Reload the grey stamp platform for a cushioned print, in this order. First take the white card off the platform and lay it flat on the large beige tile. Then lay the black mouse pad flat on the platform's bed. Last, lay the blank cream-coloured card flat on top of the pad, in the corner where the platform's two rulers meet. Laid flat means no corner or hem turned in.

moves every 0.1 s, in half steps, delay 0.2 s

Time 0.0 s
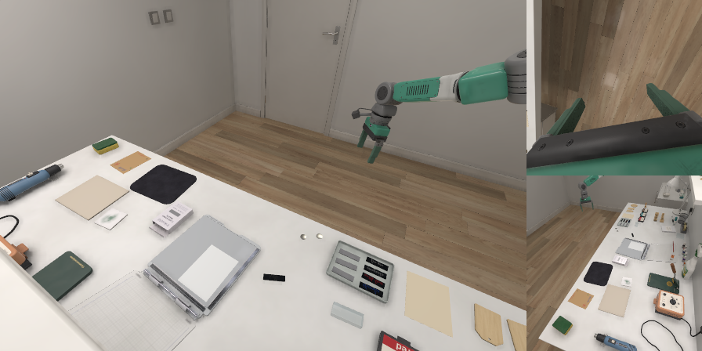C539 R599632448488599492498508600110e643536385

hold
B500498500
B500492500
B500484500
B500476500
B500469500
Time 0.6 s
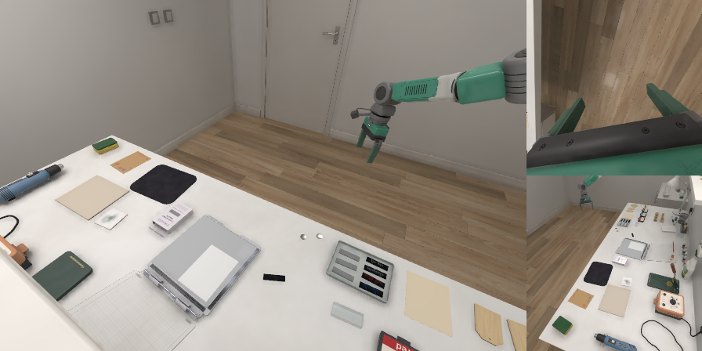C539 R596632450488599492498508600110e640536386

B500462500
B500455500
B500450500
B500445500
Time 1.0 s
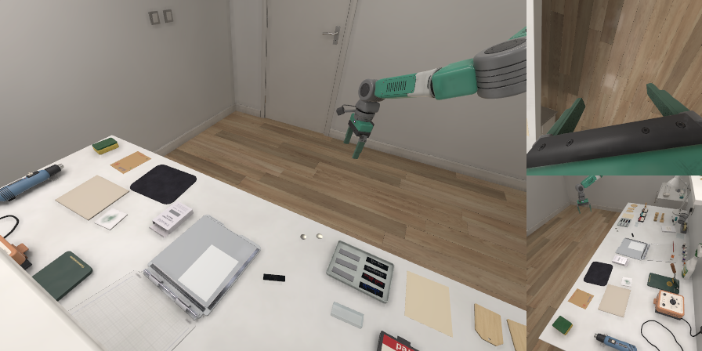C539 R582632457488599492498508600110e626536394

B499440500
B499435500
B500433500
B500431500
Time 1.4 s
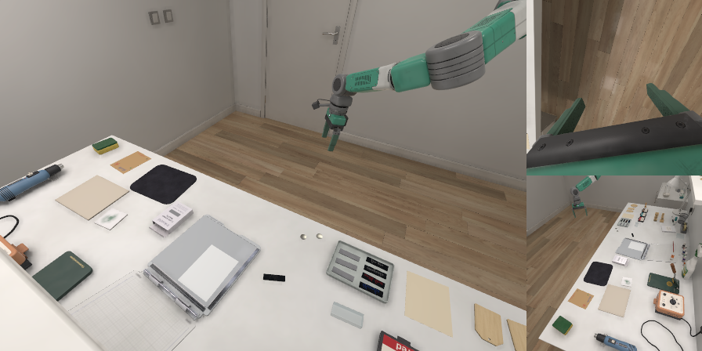C539 R559632470488599492498508600110e603536407

B500429500
B500428500
B500429500
B500431500
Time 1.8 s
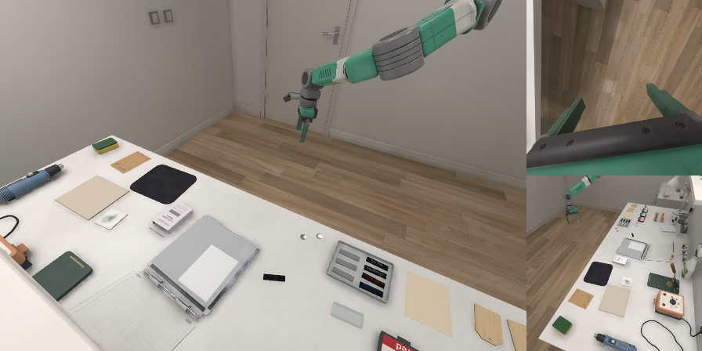C539 R532632484488599491498508600110e576536421

B500433500
B500436500
B500440499
B499445499
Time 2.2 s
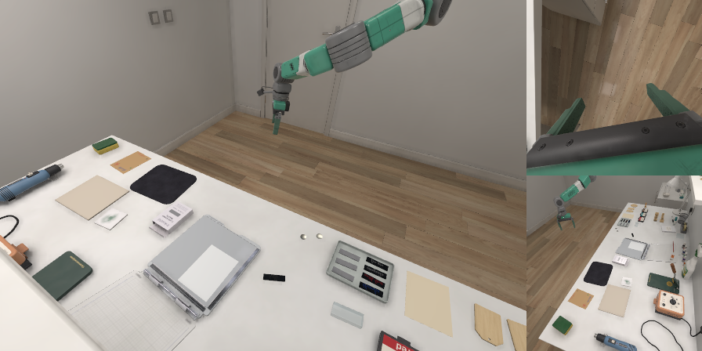C539 R506632499488599492498508600110e550536435

B500450500
B500455500
B500463500
B500469500
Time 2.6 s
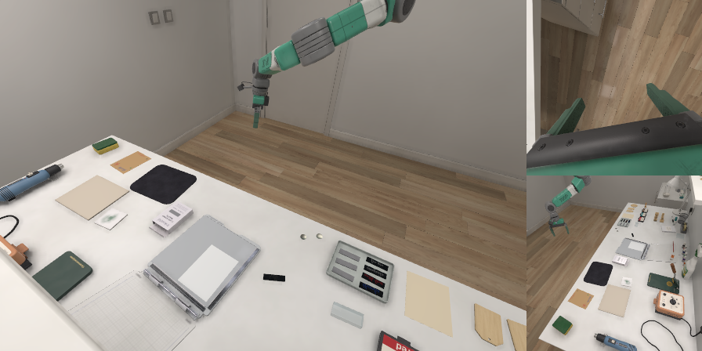C539 R485632510488599491498508600110e530536446

B500477500
B500484500
B500492500
hold
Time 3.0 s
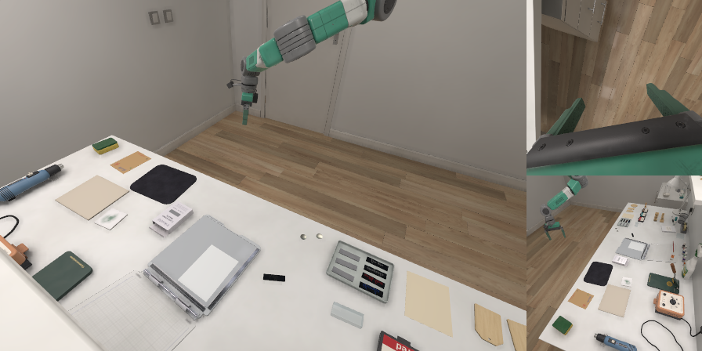C539 R477632514488599491498508600110e521536451

hold
hold
hold
R499498494500498500460
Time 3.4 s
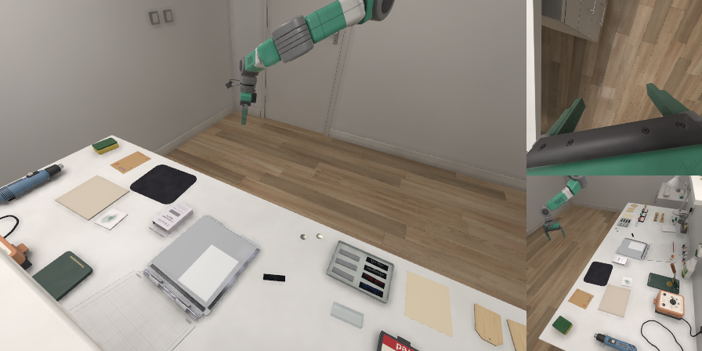C539 R477632515488599492498508600110e520536451

R499494468503488506460
R496488440504478512460
R497484417506470513460
R494480414506466515460
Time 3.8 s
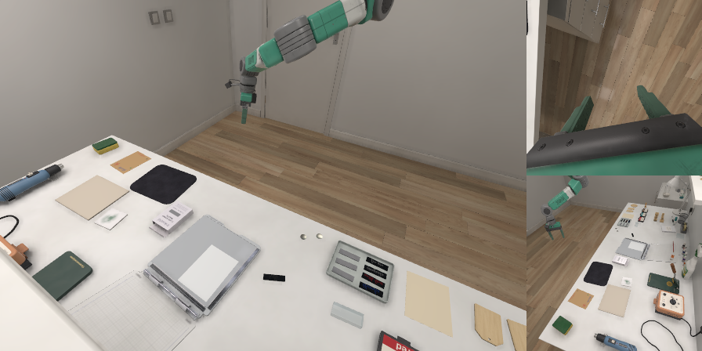C539 R476631508485599492490507599060e525535446

R494480410507466517474
R494482412507466517500
R494482410507466517500e567490453
R494482412505468515500e564490459
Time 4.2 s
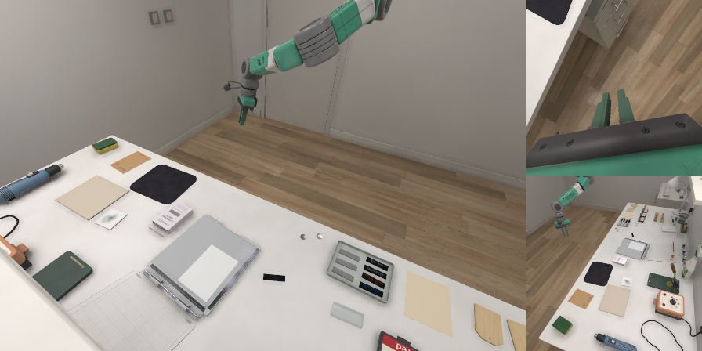C539 R475626487474596492462497592013e539534433

R494480412505468515500
R496482412507466517500
R494482412507466517500
R494480410506466515500
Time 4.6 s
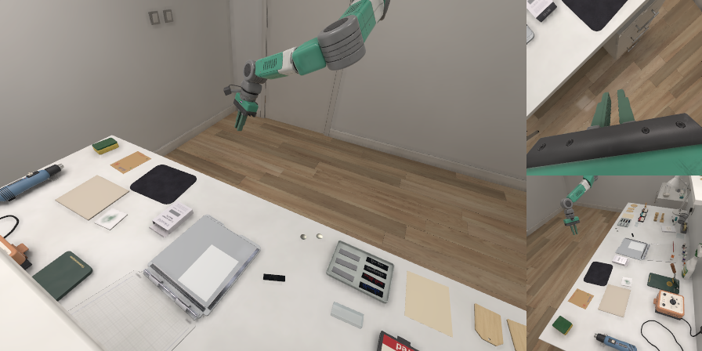C539 R473622468465593489441487580013e554533425

R494480412506468515500
R494482414505468517500
R494482412505466517500
R494482412506466515500
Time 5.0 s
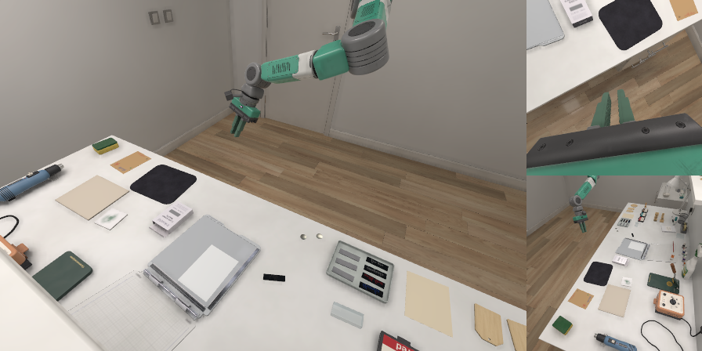C539 R472618452459590485428478565013e567535421

R494480410506466515500
R494480410505466517500
R494480412505468517500
R496482412507468517500e530510499
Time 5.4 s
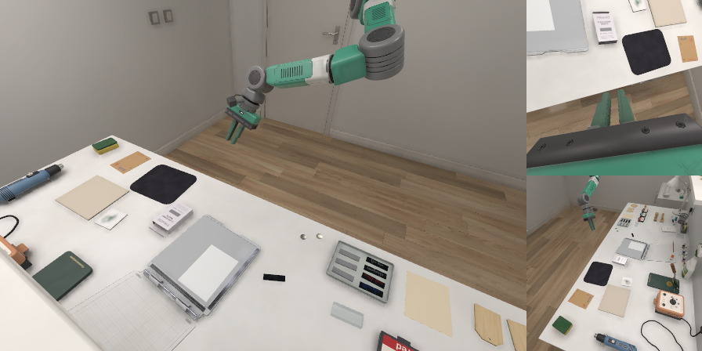C539 R471614433453585478417466544013e577537420

R494480410507466517500
R494480412507466517500
R494480414505466515500
R494480412505466515500
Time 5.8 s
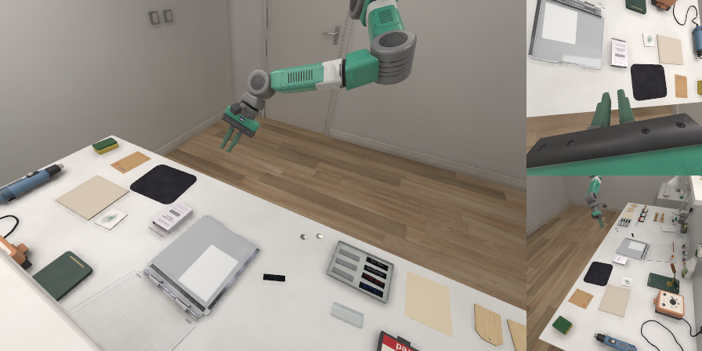C539 R469610411449580469414452518013e582540420

R494480412507466517500
R494482412507466517500
R494482412505468515500
R494480414505468515500
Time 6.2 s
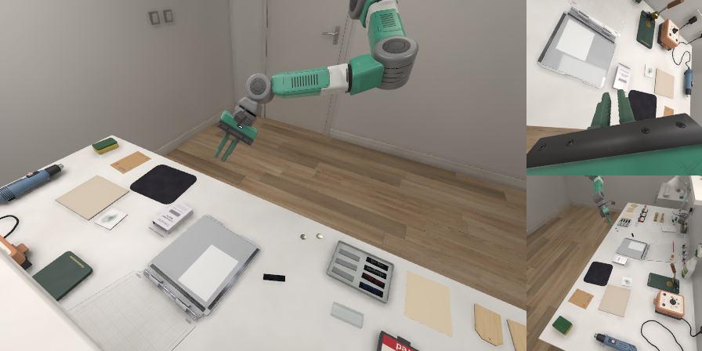C539 R468606392449576460419442494013e583543421

R494480414505466515500e482504503
R494480412505466517500e474502502
R492480412505468517500
R494480414506466515500
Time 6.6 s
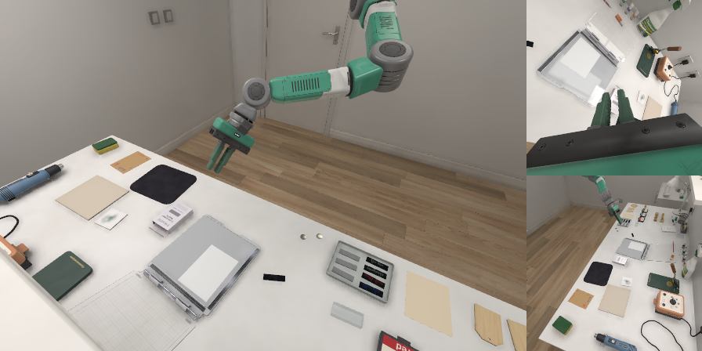C539 R467602376451572452428435475013e579545422

R494480414506466515500
R492480412505466517500
R492482414505468515500
R493480418505470515500
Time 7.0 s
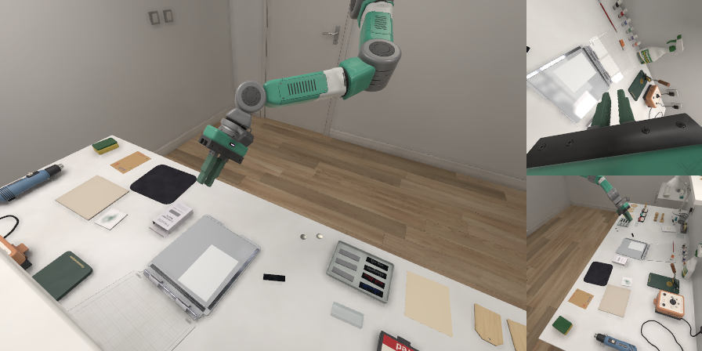C539 R466598357455570444445429456013e571545423

R492480426504472514500
R497486442504476510500
R495492468501486506500
R498496488
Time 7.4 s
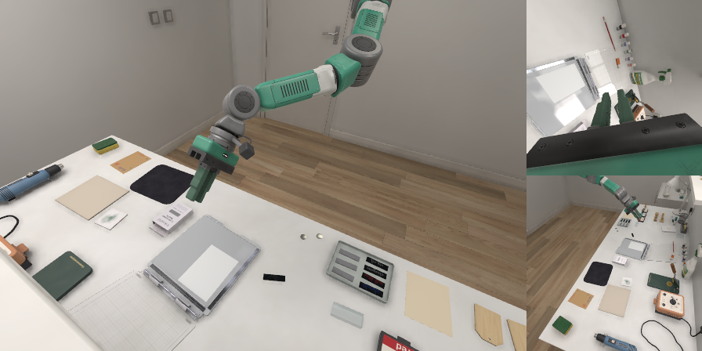C539 R464595340461568438464427442013e559542426

hold
R498498500
hold
hold
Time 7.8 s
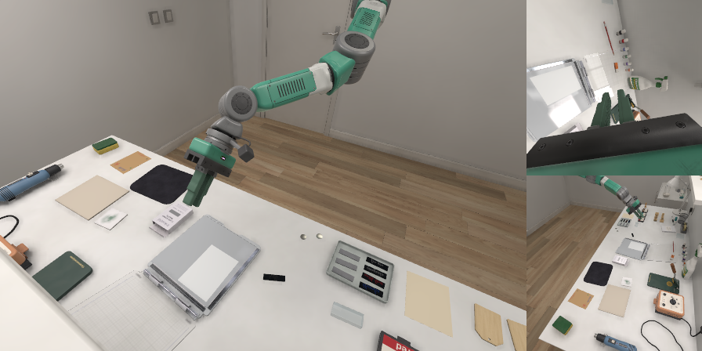C539 R464594340461567437465426443013e557541426

R500502500
R500508500e500504498
R500518500e502514498
R500528500e502526498
R500536500e500538500
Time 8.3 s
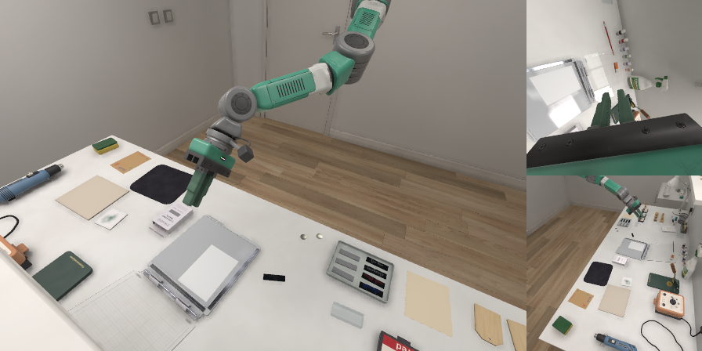C539 R464596340461567437464426443013e557543426

R500546500e498544502
R500554502e496546503
R498552502e496544503
R500542500e500542500
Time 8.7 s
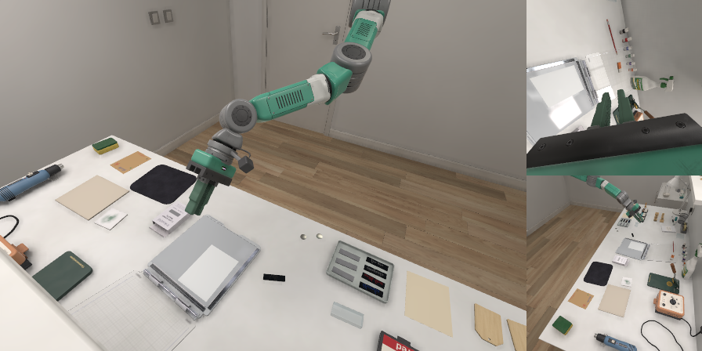C539 R464604340461567437464426443013e557551426

R500538498e502542500
R502544498e500544500
R500546500e500544500
R500544500e500544500
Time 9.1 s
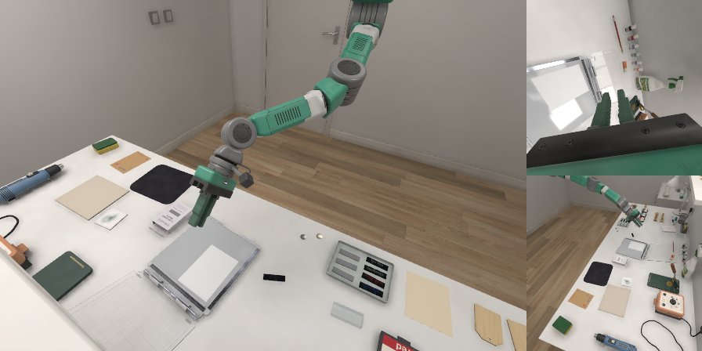C539 R464614340461567437464426443013e556561426

R500540500e502544500
R500542500e502544500
R500544500e500544500
R500546500e500544500
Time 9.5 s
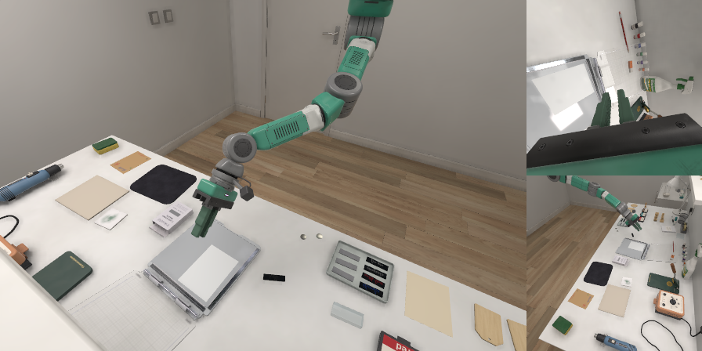C539 R464625340461567437464426443013e556570426

R500544500e500544500
R500544500e500546500
R500544500e500546500
R500546500e500544500
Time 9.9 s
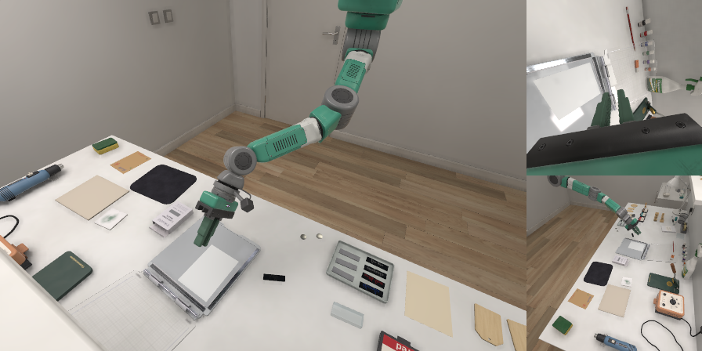C539 R464633340461567437464426443013e556580426

R500544500e502544500
R500544500e500544500
R500544500e500544500
R500542500e500542500
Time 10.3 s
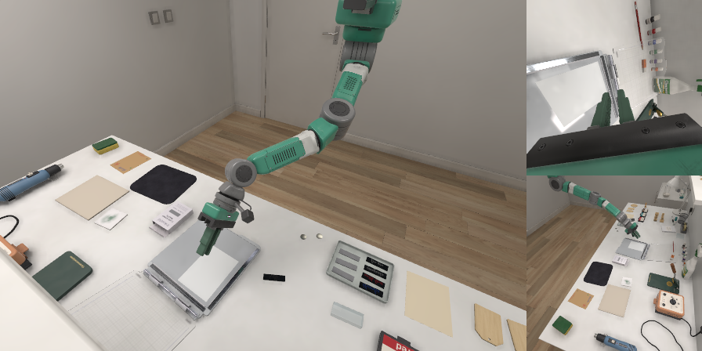C539 R464643340461567437464426443013e556589426

R500542500e502544500
R500540500e502544500
R500534500e504540497
R500524500e504530497
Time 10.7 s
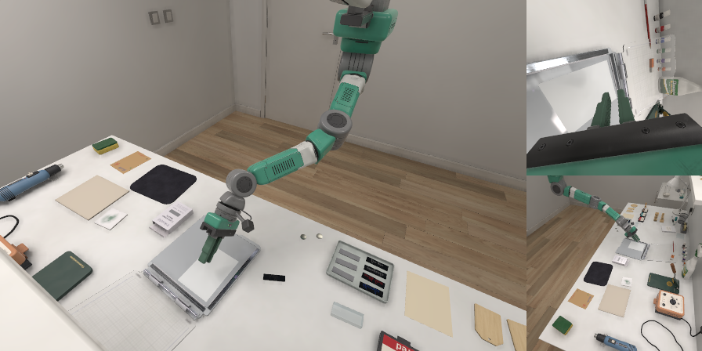C539 R464652340461567437464426443013e556599426

R500514500e502518500
Re500506500
hold
R500502500
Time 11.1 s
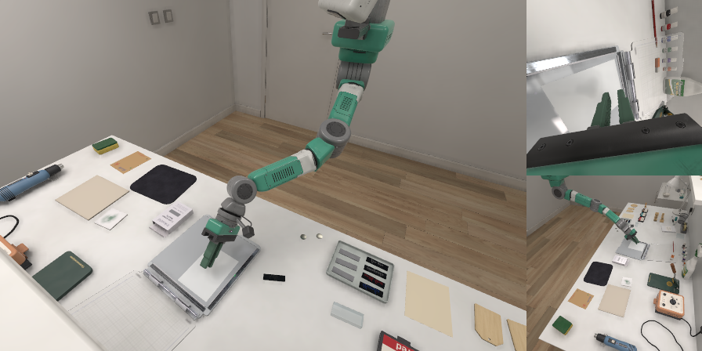C539 R464656340461567437464426443013e557603426

hold
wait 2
R500506500
R500512500
R500514500
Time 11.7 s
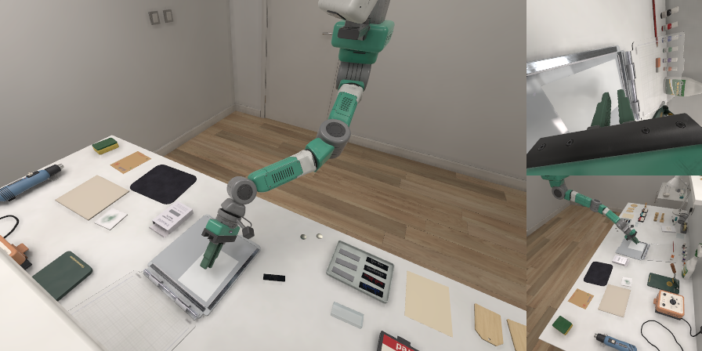C539 R464657340461567437464426443013e557603426

R500512500
R500512500
R500512500
R500510500
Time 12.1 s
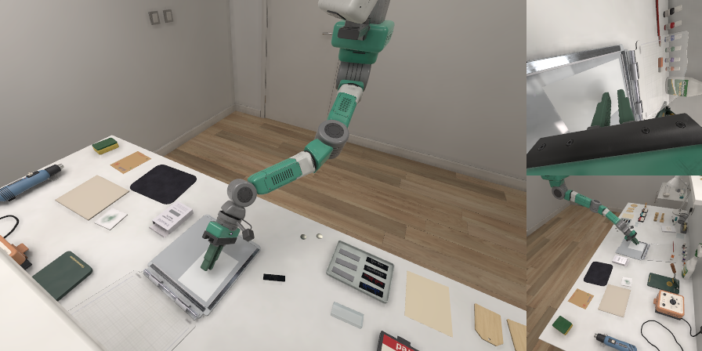C539 R464660340461567437464426443013e556604427

R500510500
R500512500
R500514500
R500512500
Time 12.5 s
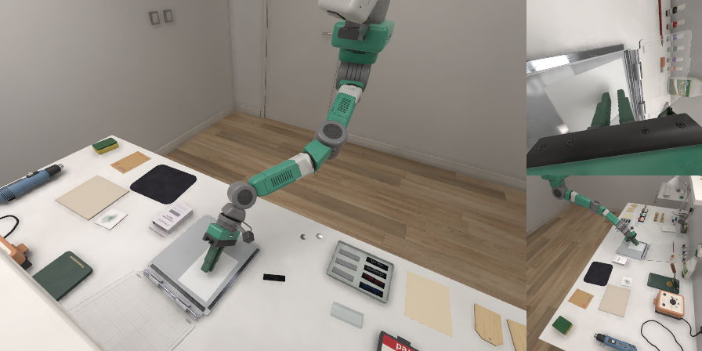C539 R464662340461567437464426443013e555605427

R502500502
hold
hold
hold
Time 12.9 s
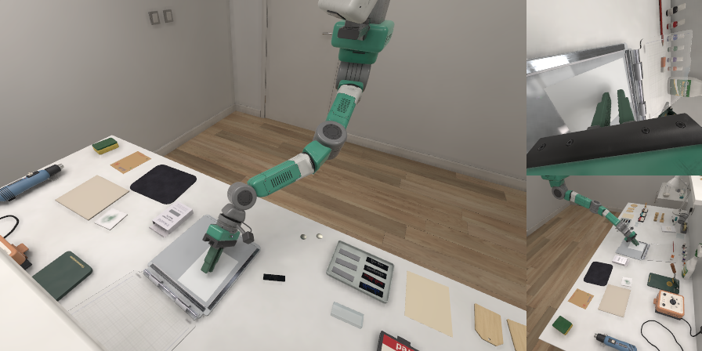C539 R464662340461567437464426443013e555605427

hold
R500500500
R500502500
hold
R506504509502500500500
R517506530508500497500
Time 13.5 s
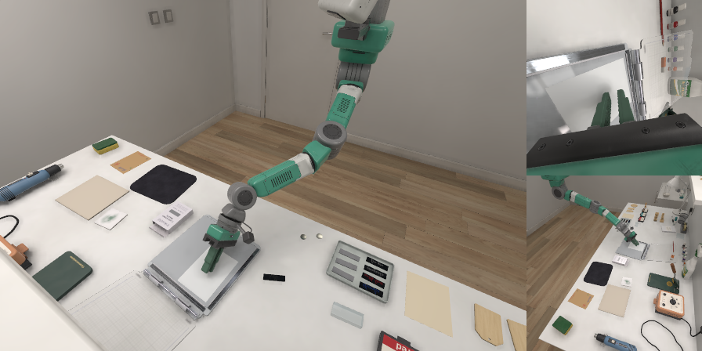C539 R464662340461567437464426443013e555605427

R529506554513500492500
R540506575518500489500
R546506586522500486500
R549506591522500486500e563504488
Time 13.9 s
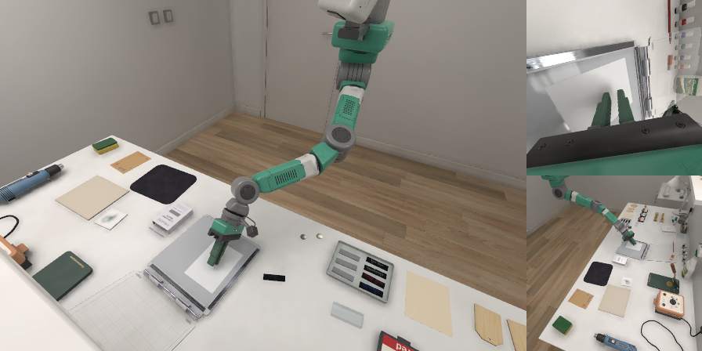C539 R471662352465575444461434436013e566608425

R550508595524500486500e557502491
R552508595524500486500e552504494
R550512595524500486500e544506497
R550518595524500486500
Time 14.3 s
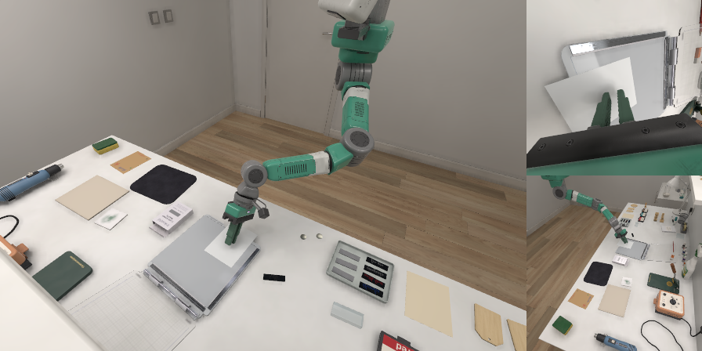C539 R480663369472585455456447428013e579609423

R547520590524500486500
R541510576520500487500
R529506554515500490500
R515504528
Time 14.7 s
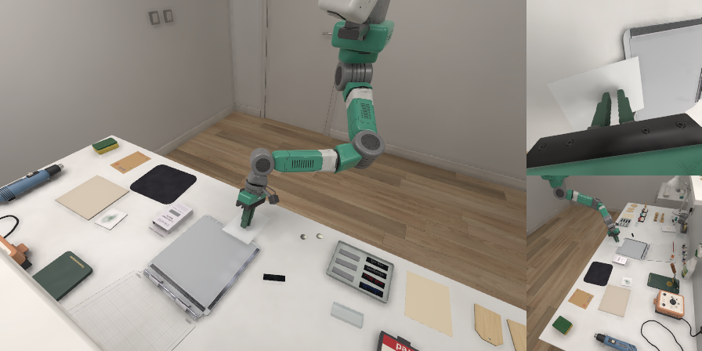C539 R490665387480593468452462421013e586611423

R506504509
hold
hold
R509504519502500500500
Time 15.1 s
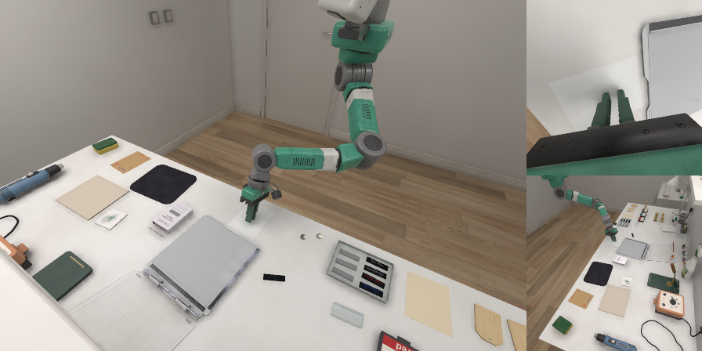C539 R491665390482594471451466420013e587612423

R520504537
R529504552504502497500e529506503
R529504554
R524504547504500497500
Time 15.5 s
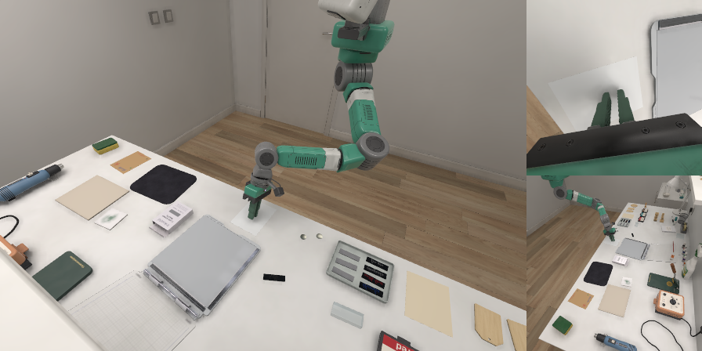C539 R496666398483595472450468419013e591613424

R521502539
R512498522
R505488507
R500472500
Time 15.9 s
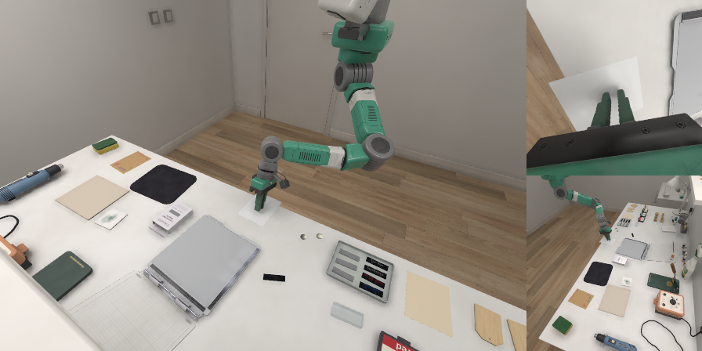C539 R499665405484595473450469419013e595614425

R500464500
R500476500
hold
hold
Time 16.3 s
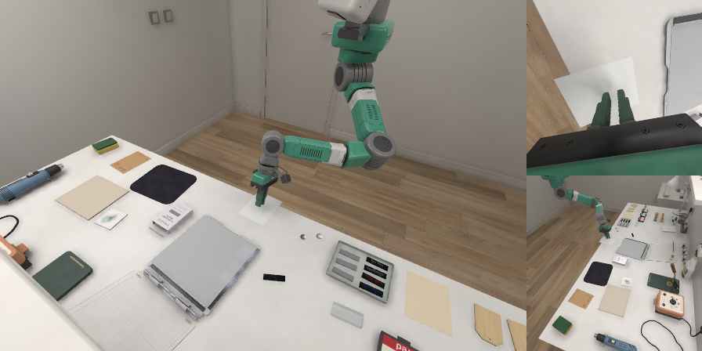C539 R499660404484595473450469419013e595612424

R511498518487500508527
R520494537474500516500
R528494548469500519500
R525494545469500519500e552518520
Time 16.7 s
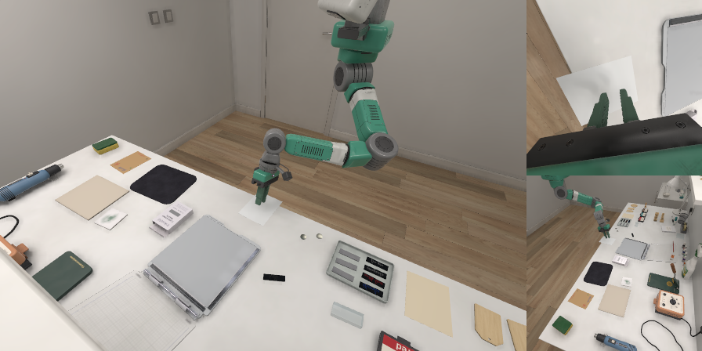C539 R501659408478591465452459422040e600614425

R523492543469500519500
R525494545468500517500
R526494546468500517500
R523496543469500519500
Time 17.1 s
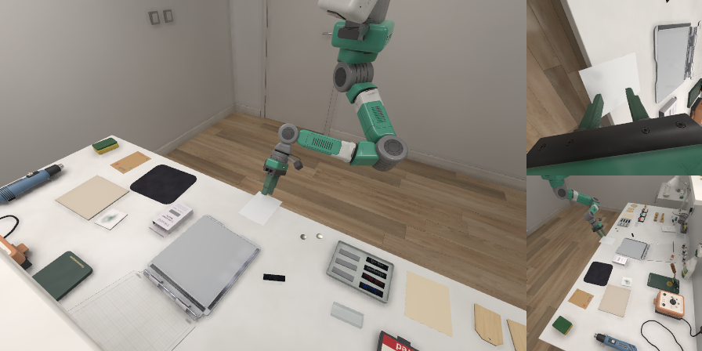C539 R507658418466577445460436435040e611619430

R520502537469500519500
R517512530469500519500
R508528513469500519500
R500542498470500517500
